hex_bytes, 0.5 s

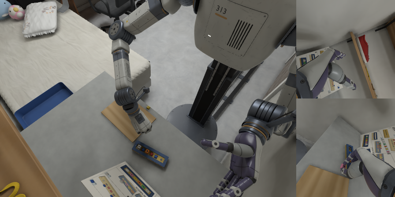R -38 781 307, 0 100 0, 63 0 -78, 4, tips 15 33 124, 16 58 125, 7 45 62, -10 43 56, -22 42 51. L 127 385 55, -97 -14 -18, -14 -26 95, 96, tips 15 12 123, 21 -106 124, 4 -106 125, -13 -107 122, -28 -104 102. Base. Camera 1642, -3 85 53, 100 3 0

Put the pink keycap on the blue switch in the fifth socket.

7999DE7FE7F07F2C59FFF800800800800800800800800800800800800800800800800800800800800800000800800800800800800800800800800800800800800800800800800
